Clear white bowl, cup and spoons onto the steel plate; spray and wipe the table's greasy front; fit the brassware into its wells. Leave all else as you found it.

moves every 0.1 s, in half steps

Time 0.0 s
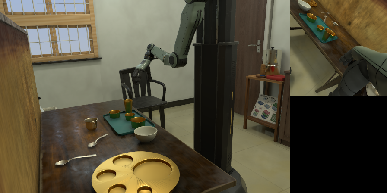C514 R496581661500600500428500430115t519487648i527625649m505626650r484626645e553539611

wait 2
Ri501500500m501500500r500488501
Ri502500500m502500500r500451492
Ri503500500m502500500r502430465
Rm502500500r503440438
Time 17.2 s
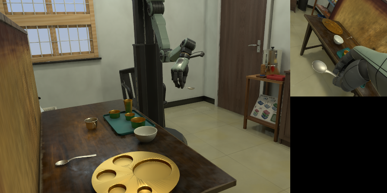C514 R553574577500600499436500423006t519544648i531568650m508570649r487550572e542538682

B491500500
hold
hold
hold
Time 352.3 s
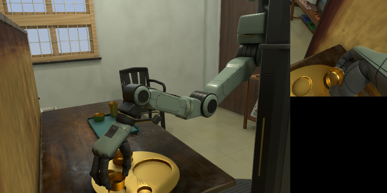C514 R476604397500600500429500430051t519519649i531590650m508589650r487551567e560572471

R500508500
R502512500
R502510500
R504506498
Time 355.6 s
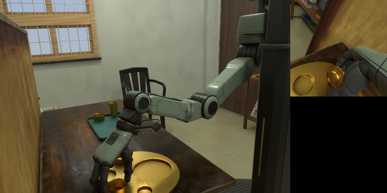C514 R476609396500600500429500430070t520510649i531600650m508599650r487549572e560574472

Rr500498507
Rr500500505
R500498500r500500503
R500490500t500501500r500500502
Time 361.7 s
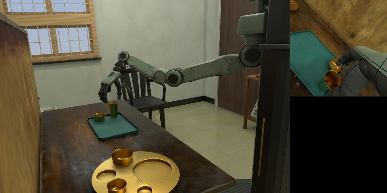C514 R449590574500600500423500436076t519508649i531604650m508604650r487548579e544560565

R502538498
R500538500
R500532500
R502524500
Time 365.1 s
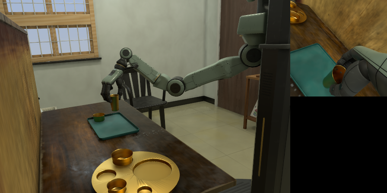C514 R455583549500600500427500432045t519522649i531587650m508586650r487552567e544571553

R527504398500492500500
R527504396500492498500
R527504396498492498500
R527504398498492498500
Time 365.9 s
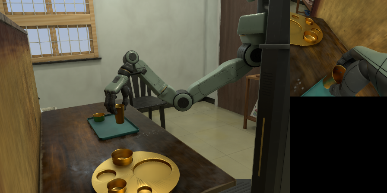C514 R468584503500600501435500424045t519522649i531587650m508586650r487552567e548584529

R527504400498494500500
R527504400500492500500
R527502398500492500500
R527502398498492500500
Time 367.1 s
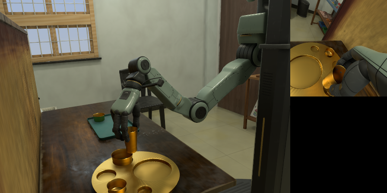C514 R486587435501600501448501414045t519522649i531587650m508586650r487552567e556585491

R527502400498492502500
R527502400498492502500
R527502400498494502500
R527502400500494502500
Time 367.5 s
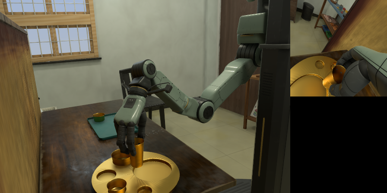C514 R492588412501600500453500412045t519522649i531587650m507586650r487552567e560581479

R527502406500494502500
R521508424498494500500
R515518445498496500500
R509524471
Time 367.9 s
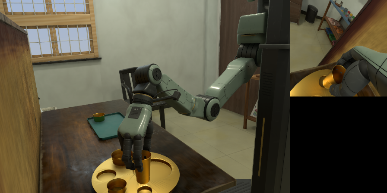C514 R497590395501600501457501410045t519522649i531587650m507586650r487552567e563576471

R503526492498500502500
R500518500
hold
hold
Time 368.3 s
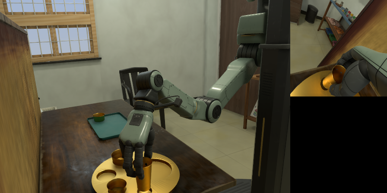C514 R497594394500600500457500410045t519522649i531587650m507586650r487552567e564578471

R502504502
R502510502
R500512500
R500510500
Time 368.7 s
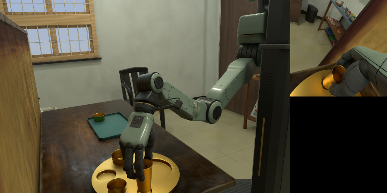C514 R497596394500600500457500410045t519522649i531587650m507586650r487552567e564579471

R504506500
R506502499
R504500496
R500500496
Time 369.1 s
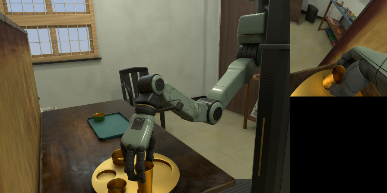C514 R498597393500600500457500410045t519522649i531587650m507586650r487552567e565580471

R496500498
R492500501
R491500505
R495500506
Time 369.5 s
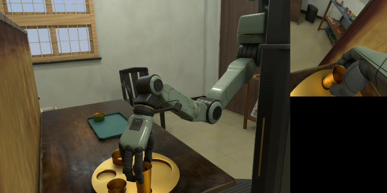C514 R497597393500600500457500410045t519522649i531587650m507586650r487552567e564579471

R499500506
hold
R504500502
R506502501
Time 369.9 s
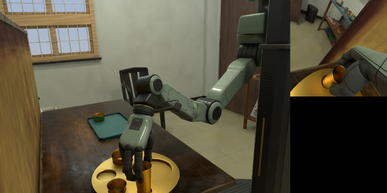C514 R497598394500600500457500410045t519522649i531587650m507586650r487552567e565580472

R504504498
R500508496
R500510498
R500508500
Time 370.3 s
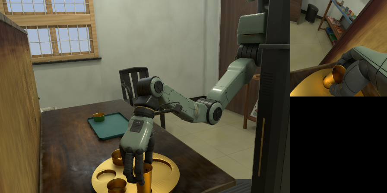C514 R497599394500600500457500410045t519522649i531587650m507586650r487552567e565581472

R502504500
hold
R500502500
hold
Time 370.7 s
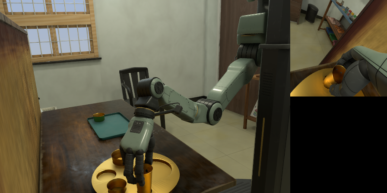C514 R497600394500600500457500410045t520522649i531587650m508586649r487552567e565581472

Rt501508499i499496499m501496499
Rt500503500i500499500m500499500
Rt500499500i500501500m500501500
hold
Rt500499500i500501500m500501500
Ri500501500m500501500
Rt500497500i500503500m500503500
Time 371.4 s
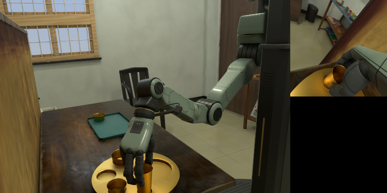C514 R497600394500600500457500410049t519520649i532589650m508588650r487552567e565581472

Rt500494500i500507500m500508500r500498504
Rt500492500i499510500m500511500r500497507
Rt500493500i499509500m500510500r500497508
Rt500496500r500498507
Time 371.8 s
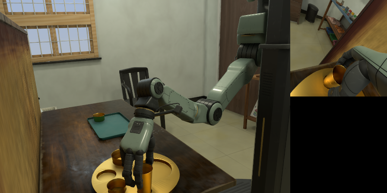C514 R497600394500600500457500410068t519512649i531599650m508599650r487549575e565581472

Rr500499505
R500498500r500500504
R500490500
R500478500
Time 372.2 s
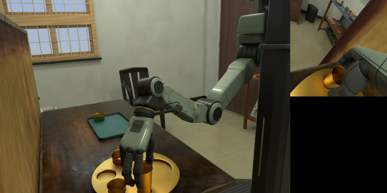C514 R497598394500600500457500410070t519511649i531600650m508600650r487548579e565580472

R502462500t500501500
R502452500
R500448500
R500450500
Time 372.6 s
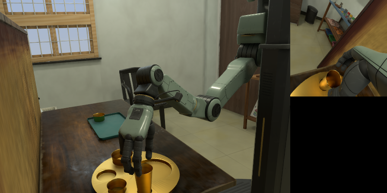C514 R497588394500600500457500410069t519512649i531600650m508600650r487548579e563576470

R500460500
R500474500
R500486500
hold
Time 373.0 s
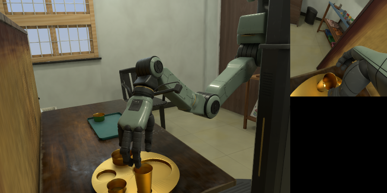C514 R497583394500600500457500410069t519512649i531600650m508600650r487548579e562572469

hold
R495502514500502500500t500498500i500503500m501503500
R489502531500504500500t500494500i500506500m501506500
R479502550500508500500t500491500i500509500m500509500
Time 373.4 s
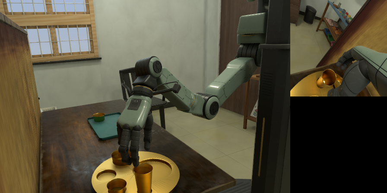C514 R496584398500600500455500411077t519508649i531604650m508604650r487548579e561574471

R472502568500510500500t500492500i500508500m500508500
R469504582500512500500
R464504591500516500500
R461504595502516498500
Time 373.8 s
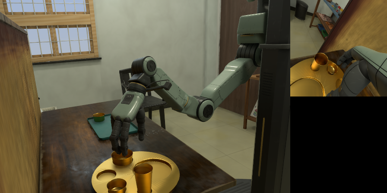C514 R488584417500600499446499416090t519502649i531611650m508611650r487548579e559579480

R461504597502514498500
R463504595502514500500
R463506595500516500500
R463504595500516500500
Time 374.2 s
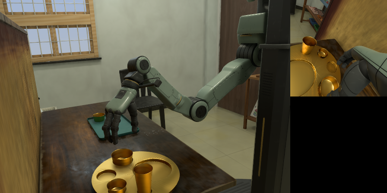C514 R479585438500600499436499423090t519502649i531611650m508611650r487548579e555583491

R463504595502516498500
R461504595502514498500
R461504595500514500500
R463504595500516500500
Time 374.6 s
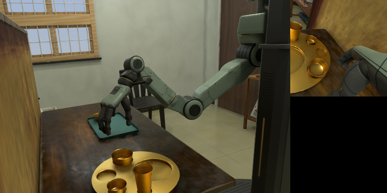C514 R471587460500600499428500431090t519502649i531611650m508611650r487548579e552585502

R463504595502516500500
R461504595502516500500
R461504595500516500500
R463504597500516500500
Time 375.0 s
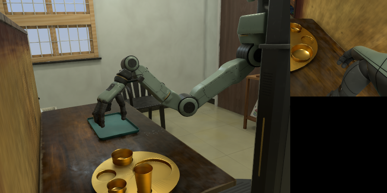C514 R462588481501600499420500440090t519502649i531611650m508611650r487548579e549585513

R463504595502514502500
R463502595502514502500
R463504595502516500500
R461504595500516500500
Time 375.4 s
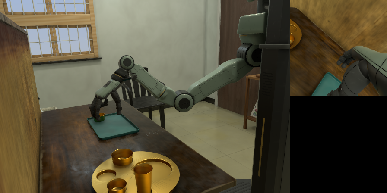C514 R454589502501600500413500450090t519502649i531611650m508611650r487548579e547583523

R461504595500516500500
R463502595502516502500
R465504595502516502500
R463504595500514502500
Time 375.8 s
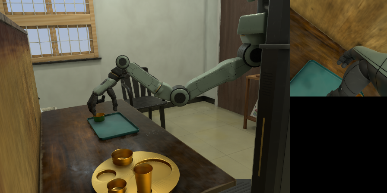C514 R445589524500600500408500461090t519502649i531611650m508611650r487548579e544578533

R461504595500514500500
R461504595502516500500
R463504593502516502500
R463504593500516502500
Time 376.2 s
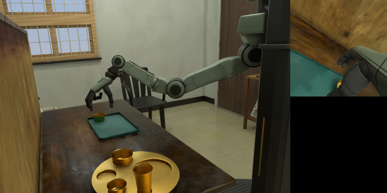C514 R437591545501600500404501472090t519502649i531611650m508611650r487548579e541570543

R463502593500516502500
R468502585502514502500
R471502572502512502500
R479500550502508502500
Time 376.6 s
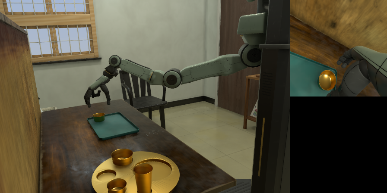C514 R430591563501600499402501481090t519502649i531611650m508611650r487548579e538558552

R487500533502506502500
R493500515
hold
hold
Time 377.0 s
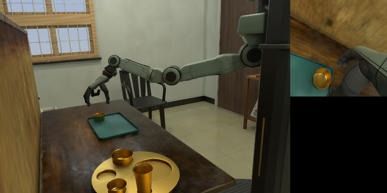C514 R429591566500600500401500483090t519502649i531611650m508611650r487548579e538554554

hold
hold
R499512492
R500526482
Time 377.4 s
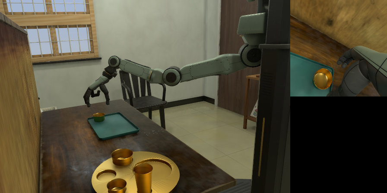C514 R429593565500600500401500483090t519502649i531611650m508611650r487548579e538555553

R500540474
R499548472
R498550478
R501544490
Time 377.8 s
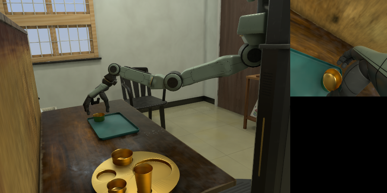C514 R428604560501600500401501483090t519502649i531611650m508611650r487548579e539561550

R500538498
R500530500
R500516500
hold
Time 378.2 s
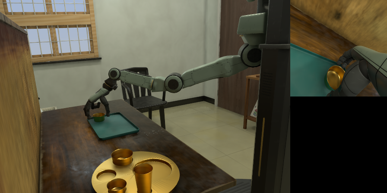C514 R428609560500600500401500483090t519502649i531611650m508611650r487548579e540564550

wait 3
Rt500502500i500498500m500496500
Rt500505500i500494500m500493500
Rt500509500i500491500m500490500
Rt500510500i500490500m500489500
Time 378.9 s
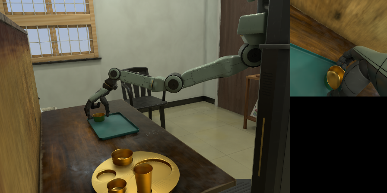C514 R428609560500600500401500483079t519506649i531605650m508604650r487548579e540564550

Rt500510500i500490500m500489500
Rt500509500i500489500m500489500
Rt500502500i500489500m500494500
Rt500500499i500501500m500499500
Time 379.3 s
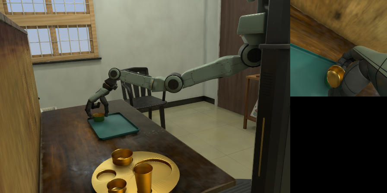C514 R428609560500600500401500483063t519512649i531594650m508594650r487548579e540564550

Rt501506499i500501499m500499499r500500498
Rt501512499i500501499m500498499r500500496
Ri499497500
Rt500511500i499493500m500493499r500500496
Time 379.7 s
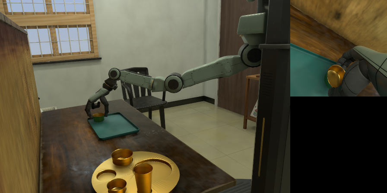C514 R428609560500600500401500483063t520514648i531597650m508596650r487549576e540564550

R500492500m500492499r500500497
R500480500r500500497
R500466498i500495499m500494499r500501497
R502456496
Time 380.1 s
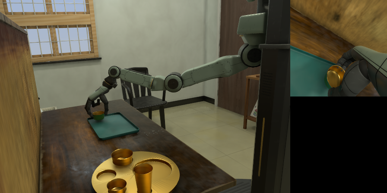C514 R428605560500600500401500483062t520513649i531595650m508594650r487549572e540563550

R500458480r500501497
R498474456
R496488429500498500500t500512499r500501497
R496496411
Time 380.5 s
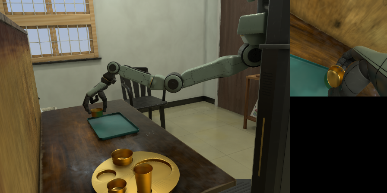C514 R428599550500600500402500483062t520513649i531595650m508594650r487550569e539563545

R497498401500498500500
R499500398t500511499r500501499
R501498396500498500500
R503498398
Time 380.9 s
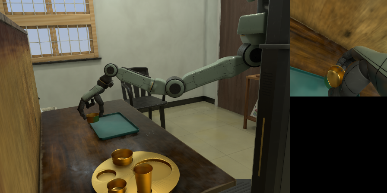C514 R428599528500600500402500481062t520513649i531595650m508594650r487551567e539567533

R505498398498498500500
R509498396
R513498397500498500500
R515498399
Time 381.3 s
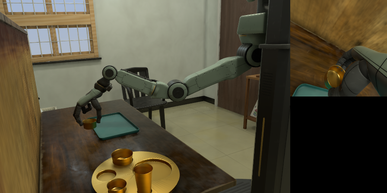C514 R429598505500600500402500480062t520513649i531595650m508594650r487551567e540569521

R519498399500498500500
R521498399500496500500
R523500400
R527498400
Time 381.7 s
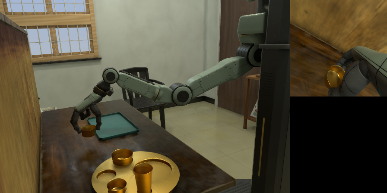C514 R434598482500600500402500479062t520513649i531595650m508594650r487551567e542570509

R529498402500498500500
R531498402
R535498403
R539498403500498500500
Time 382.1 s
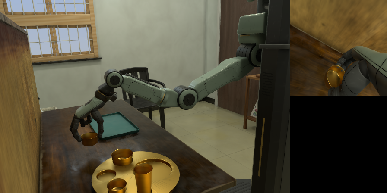C514 R441598460500600500402500478062t520513649i531595650m508594650r487551567e546572497

R541498405
R542498407498498500500
R546498408
R548498410500498498500
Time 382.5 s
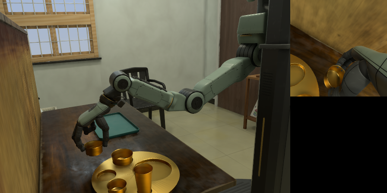C514 R451598439500600500403500477062t520513649i531595650m508594650r487551567e551573486

R550498412500496498500
R550498416
R545504426
R535510443
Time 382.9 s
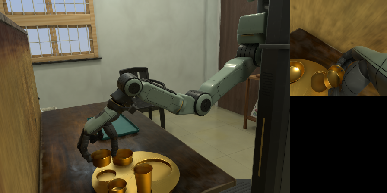C514 R461598420500600500403500475062t520513649i531595650m508594650r487551567e556572477

R521520464500498500500
R509528485
R502522498
R500508500
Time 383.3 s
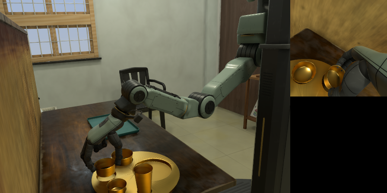C514 R464603416501600500403501474062t520513649i531595650m508594650r487551567e558574475

hold
hold
hold
R500504504
R500510504
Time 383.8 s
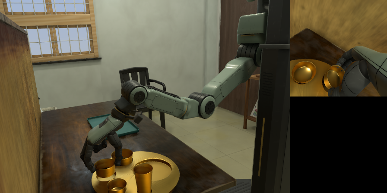C514 R464604416500600500403500474062t520513649i531595650m508594650r487551567e559574475

R500512504
R500510502
R502508498
R505504494
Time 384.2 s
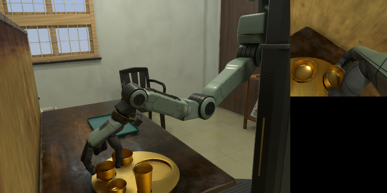C514 R464606416500600500403500474062t519513649i531595650m508594650r487551567e559575475

R503502494
R498500498
R496500504
R495500506
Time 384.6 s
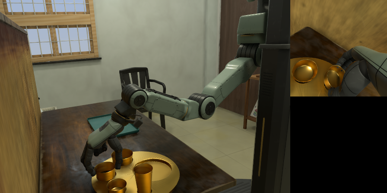C514 R464607416500600500403500474062t519513649i531595650m508594650r487551567e559575475

R497500508
R499500508
R503500506
R504500504
